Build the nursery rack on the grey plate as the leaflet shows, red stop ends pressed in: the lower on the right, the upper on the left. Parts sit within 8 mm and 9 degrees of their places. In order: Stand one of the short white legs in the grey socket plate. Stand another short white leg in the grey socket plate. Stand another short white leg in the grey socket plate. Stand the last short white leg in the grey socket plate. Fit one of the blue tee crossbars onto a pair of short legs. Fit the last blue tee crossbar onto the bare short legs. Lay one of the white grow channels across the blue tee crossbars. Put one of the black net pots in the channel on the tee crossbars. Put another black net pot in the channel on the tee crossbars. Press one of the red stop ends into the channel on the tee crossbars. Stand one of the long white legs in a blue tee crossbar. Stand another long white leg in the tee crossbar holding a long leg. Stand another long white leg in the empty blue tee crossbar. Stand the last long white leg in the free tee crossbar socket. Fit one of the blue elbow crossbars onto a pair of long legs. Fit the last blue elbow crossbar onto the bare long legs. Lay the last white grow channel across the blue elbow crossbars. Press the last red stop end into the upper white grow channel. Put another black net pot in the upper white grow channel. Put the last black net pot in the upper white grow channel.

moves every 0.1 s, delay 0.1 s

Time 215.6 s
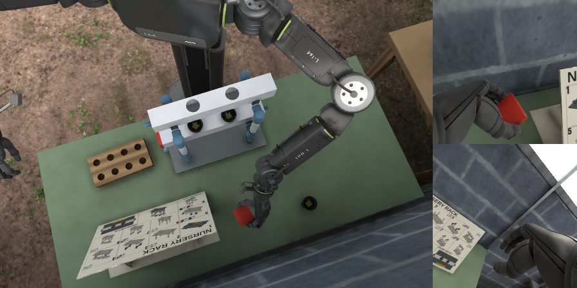C576 R381684288504597474514474404024t513521604i518557605m503558605r490558602l477560592e347661390 L524750260445583487456485589051t514491605i518428605m503427605r489428602l477431592e584673331

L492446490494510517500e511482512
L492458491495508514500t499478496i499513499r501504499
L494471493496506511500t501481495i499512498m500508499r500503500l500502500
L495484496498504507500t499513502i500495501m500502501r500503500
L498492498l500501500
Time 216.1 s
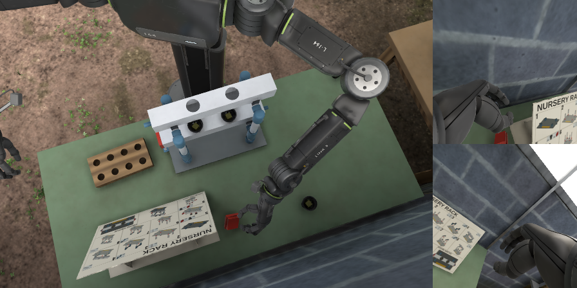C576 R381684288504597474514474404024t513521604i518557605m503558605r490558602l477560592e347661390 L520731256428568490471483594018t514469601i517442604m503435604r490432602l477432592e588667336

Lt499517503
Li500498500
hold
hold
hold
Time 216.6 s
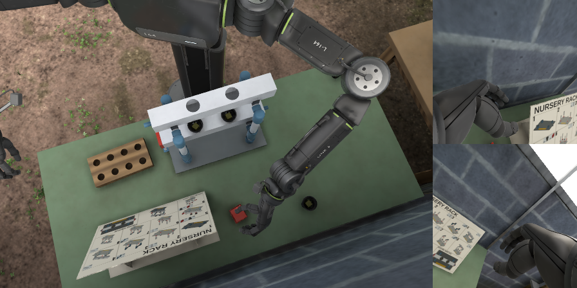C576 R381684288504597474514474404024t513521604i518557605m503558605r490558602l477560592e347661390 L519730256426567491473483595040t512487604i517435606m503434605r490434602l477432592e588666336

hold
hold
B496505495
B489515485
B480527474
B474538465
